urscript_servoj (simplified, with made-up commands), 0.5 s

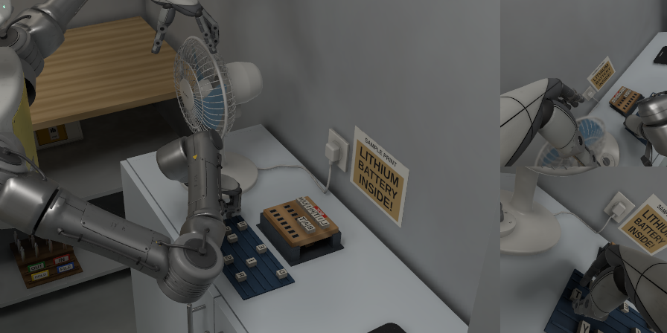R joints 58 24 -61 107 -150 86 -116, 531 73 839, 1 0 -100, 95 31 1, 14, tips 15 29 134, 17 72 136, 7 47 80, -11 43 71. L joints 103 68 -52 119 -89 101 -107, 465 145 1248, 0 0 -100, -100 0 0, 104, tips 9 10 133, 25 -112 135, 6 -113 135, -11 -113 131. Torso joints 698. Base. Camera 355 -1420 1990, 13 82 -56, 99 -16 1
right: servoj([1.0142, 0.4238, -1.0594, 1.8656, -2.6113, 1.5058, -2.0305])
right: rq_move(220)
right: set_thumb([0.015, 0.029, 0.134])
right: set_index([0.017, 0.072, 0.136])
right: set_middle([0.007, 0.047, 0.080])
right: set_ring([-0.011, 0.043, 0.071])
left: servoj([1.7913, 1.1954, -0.9027, 2.0699, -1.5606, 1.7582, -1.8637])
left: rq_move(0)
left: set_thumb([0.009, 0.010, 0.133])
left: set_index([0.025, -0.112, 0.135])
left: set_middle([0.006, -0.113, 0.135])
left: set_ring([-0.011, -0.113, 0.131])
set_torso([0.698])
set_base([0.000, 0.000, 0.0000])

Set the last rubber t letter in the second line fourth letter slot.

right: servoj([0.9854, 0.4188, -1.0624, 1.8506, -2.6302, 1.4847, -2.0408])
right: set_ring([-0.011, 0.044, 0.071])
left: servoj([1.7903, 1.1957, -0.9029, 2.0714, -1.5613, 1.7574, -1.8627])
